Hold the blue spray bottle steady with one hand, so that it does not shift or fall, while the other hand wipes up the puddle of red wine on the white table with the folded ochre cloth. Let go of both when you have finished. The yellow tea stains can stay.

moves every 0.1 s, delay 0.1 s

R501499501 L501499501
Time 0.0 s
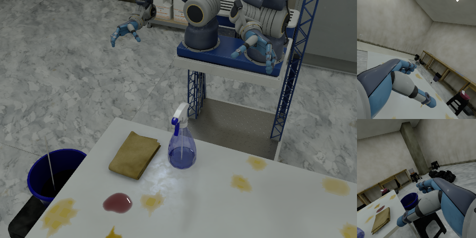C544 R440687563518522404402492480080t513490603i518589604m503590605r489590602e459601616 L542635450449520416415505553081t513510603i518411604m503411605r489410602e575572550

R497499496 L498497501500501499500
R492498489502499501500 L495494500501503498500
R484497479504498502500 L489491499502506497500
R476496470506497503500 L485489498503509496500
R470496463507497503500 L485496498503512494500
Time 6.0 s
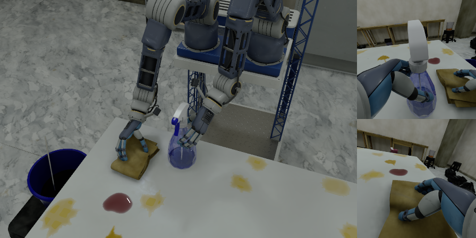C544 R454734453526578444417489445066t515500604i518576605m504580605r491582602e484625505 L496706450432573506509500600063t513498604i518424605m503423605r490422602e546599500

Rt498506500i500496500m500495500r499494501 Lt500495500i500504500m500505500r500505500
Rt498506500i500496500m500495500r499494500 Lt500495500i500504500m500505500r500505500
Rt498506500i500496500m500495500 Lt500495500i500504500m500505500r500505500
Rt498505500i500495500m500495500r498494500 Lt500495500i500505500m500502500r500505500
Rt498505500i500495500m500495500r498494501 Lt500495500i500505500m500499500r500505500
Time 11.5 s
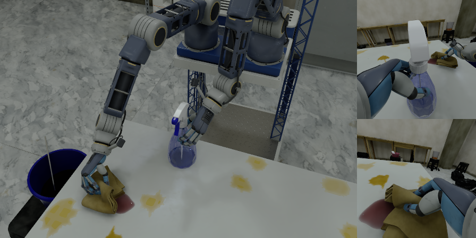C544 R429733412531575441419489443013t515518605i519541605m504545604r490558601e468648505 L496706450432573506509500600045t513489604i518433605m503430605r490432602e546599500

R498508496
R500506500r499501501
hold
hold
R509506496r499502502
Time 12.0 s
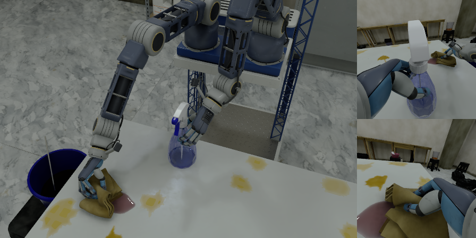C544 R428734410531574440418489443013t515518605i519542605m504545604r491555600e467650506 L496706450432573506509500600045t513489604i518433605m503430605r490432602e546599500

R516506490
R522506485
R525506483
R527506481r499500501
R527506481500499499500
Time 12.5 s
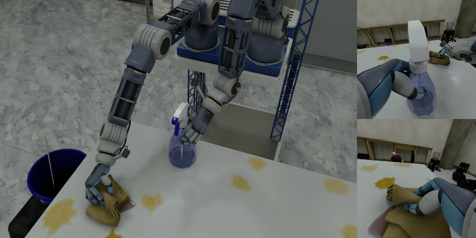C544 R437734402531574440419489443013t515518605i519542605m504545604r491556601e474653501 L496706450432573506509500600045t513489604i518433605m503430605r490432602e546599500

R527506482e513513492
R528506483e514513491
R530506487e520507491 L500499501
R531506495e523500490
R525506511501500499500e522487493
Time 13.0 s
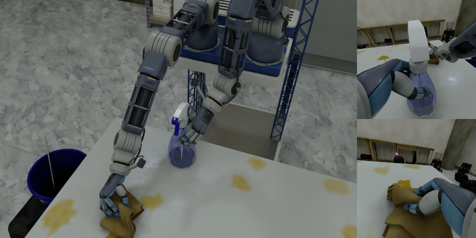C544 R450734394532574440419488443013t515518605i519542605m504545604r490557601e484655496 L496706450432573505508500600045t513489604i518433605m503430605r490432602e546599500

R515506526e515479497
R497506532502500500500
R481506532
R473506531
R471506529r499499500
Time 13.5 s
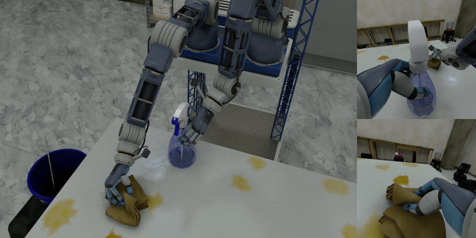C544 R447734407531574441419488442013t515518605i519542605m504545604r491556601e484645498 L496706450432573506508500600045t513489604i518433605m503430605r490431602e546599500

R470506525
R471506518e473504512
R483506500
R499506482
R518505473500500499500
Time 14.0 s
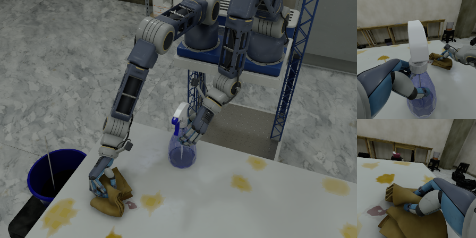C544 R436734409531575441419489443013t515518605i519542605m504545604r491553600e475648501 L496706450432573505509500600045t513489604i517433605m503430605r490431602e546599500

R530505472 L501499501
R535506472
R534506477
R520506497
R503506517 L500499501
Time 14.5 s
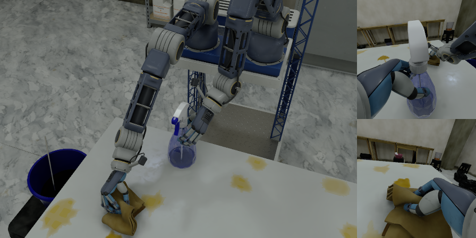C544 R449734397531574441419488443013t515518605i519542605m504545604r491556601e485652496 L496706450432573506509500600045t513489604i517433605m503430605r490431602e546599500

R485506529r499500501
R474506533e479491510
R471506532e474493513
R473506528r499500501
R479506522502500499500 L501500500
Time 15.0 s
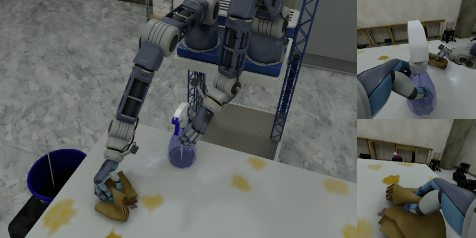C544 R438734410531574440419488443013t515518605i519542605m504545604r491555601e477646501 L496706450432573506509500600045t513489604i517433605m503430605r490431602e546599500

R486506517
R493506511
R498506507
L500499501
hold
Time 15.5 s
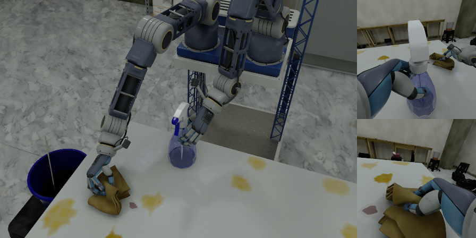C544 R434734414532574441419489442013t515518605i519542605m504545604r491555601e474645502 L496706450432573506509500600045t513489604i517433605m503430605r490431602e546599500

R501505505 Lt501478496m501507499r499503500
R503500509
R506493514502501500500
R511486522r499499500
R516481529
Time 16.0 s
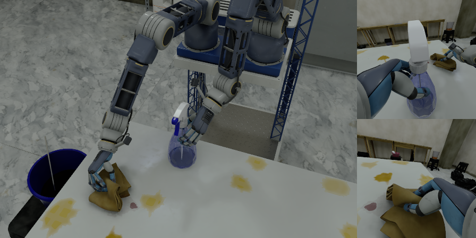C544 R436731419531575442418490443013t515518605i519542605m504545604r490556602e477639503 L496706450432573506509500600045t513489604i517433605m504430605r489431602e546599500

R520485537501501501500r500498500
R523493542e517472503
R523498544502501501500e514477504
R522499543r500498500e512481504
R520501537501501501500e511487502
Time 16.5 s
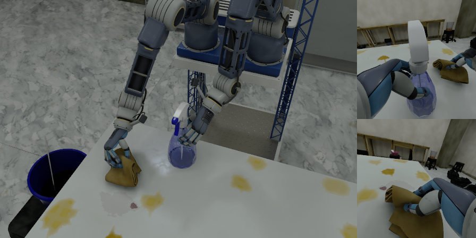C544 R449727443528577443417489445013t514518605i519542605m504545604r490553602e485624505 L496706450432573506509500600045t513489604i517433605m504430605r489431602e546599500

R517503531501501501500
R513509524r500498500
R510514519501500500500
R507514514
R505511509r500498499
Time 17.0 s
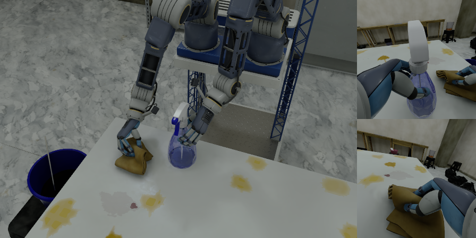C544 R454732453527578443417489445013t514518605i519542605m504545604r490552602e488624503 L496706450432573506509500600045t513489604i517433605m504430605r489431602e546599500

R503508506
hold
Rr499499500
hold
hold
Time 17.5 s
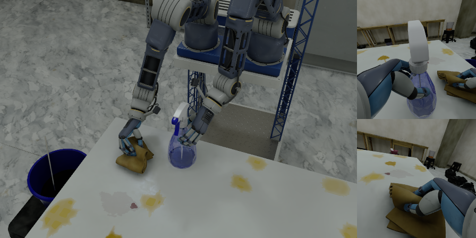C544 R454732453527578443417488445013t514518605i519542605m504545604r490552601e488625503 L496706450432573506509500600045t513489604i517433605m504430605r489431602e546599500

hold
R502506503
Lm499507499r501504500
hold
R501500499
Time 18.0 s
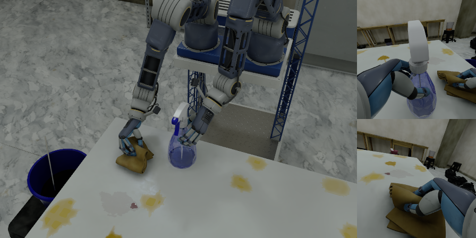C544 R454732453527578443417488445013t514518605i519542605m504545604r490552601e488625503 L496706450432573506509500600045t513489604i517433605m503430605r489432602e546599500

R500492492
R498486479500499499500
R496482464499496499500
R493487455499493499500e489503502
R491493449498491498500r500499500e481514500
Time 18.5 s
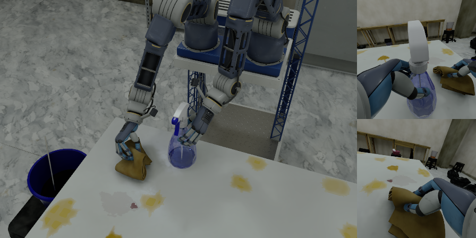C544 R452726437532577445421490440013t515518605i519542605m504545604r489551601e487623504 L496706450432573506509500600045t513489604i517433605m503430605r489432602e546599500

R490498449498491498500e479523498
R492500451498491499500e479528497
R493504457498493499500
R494509465498496499500r500499500
R495515472499498500500
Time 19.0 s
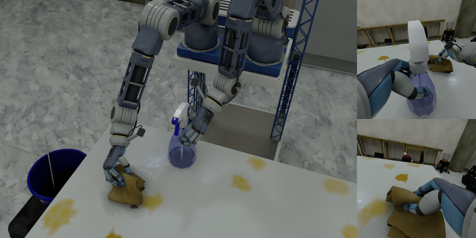C544 R448729415541575447428490431013t515518605i519541605m504545604r489550601e478637503 L496706450432573505509500600045t513489604i517433605m503430605r489432602e546599500

R497519475t500526492
R504515477
R514509479499500500500
R522507480m500496499
R526507480
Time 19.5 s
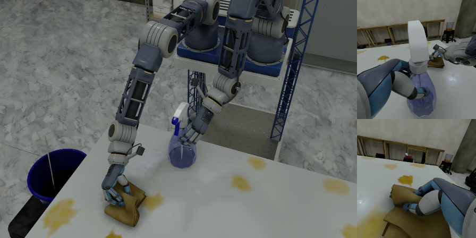C544 R452733401540574447429489431012t516518605i519541605m504544604r490547599e479650499 L496706450432573505509501600045t513489604i517433605m503430605r489432602e546599500

R528507483r500503502
R529506488
R520506503
R507506521m500496498
R493507529r499501501
